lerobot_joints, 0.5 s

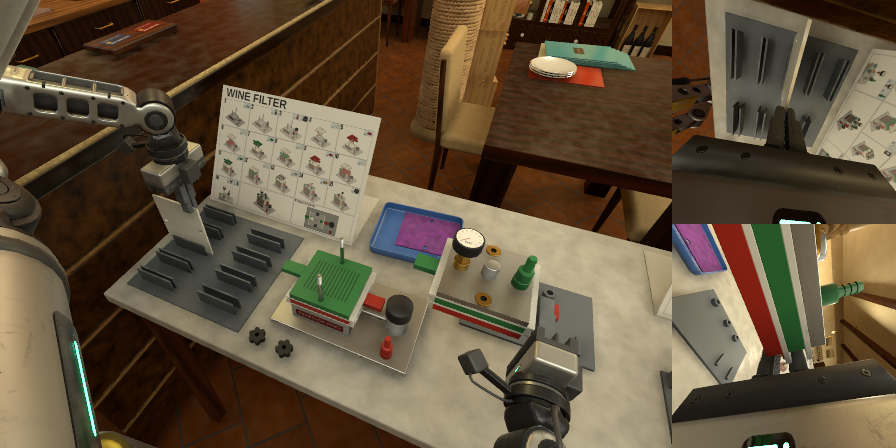R joints 28 32 -44 92 -29 -7 -18, 603 -97 194, 86 51 0, 2 -2 100, 11. L joints 47 106 -67 116 92 -68 133, 273 479 153, 0 0 -100, 86 51 0, 3. Torso joints 472. Base. Camera 192 -179 662, 40 59 -70, 82 -57 -1
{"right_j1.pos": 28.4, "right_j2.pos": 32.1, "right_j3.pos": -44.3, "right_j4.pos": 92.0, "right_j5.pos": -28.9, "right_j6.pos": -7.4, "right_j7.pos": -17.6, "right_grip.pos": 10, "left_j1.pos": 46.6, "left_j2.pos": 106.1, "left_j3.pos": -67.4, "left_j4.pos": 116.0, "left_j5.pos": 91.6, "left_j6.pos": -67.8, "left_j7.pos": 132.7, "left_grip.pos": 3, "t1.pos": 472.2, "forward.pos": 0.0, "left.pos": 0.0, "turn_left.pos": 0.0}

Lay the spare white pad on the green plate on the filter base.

{"right_j1.pos": 28.1, "right_j2.pos": 32.0, "right_j3.pos": -43.7, "right_j4.pos": 92.2, "right_j5.pos": -28.6, "right_j6.pos": -7.2, "right_j7.pos": -17.1, "right_grip.pos": 0, "left_j1.pos": 51.7, "left_j2.pos": 113.3, "left_j3.pos": -63.1, "left_j4.pos": 124.0, "left_j5.pos": 92.4, "left_j6.pos": -64.8, "left_j7.pos": 130.9, "left_grip.pos": 0, "t1.pos": 472.5, "forward.pos": 0.1, "left.pos": 0.0, "turn_left.pos": 0.0}
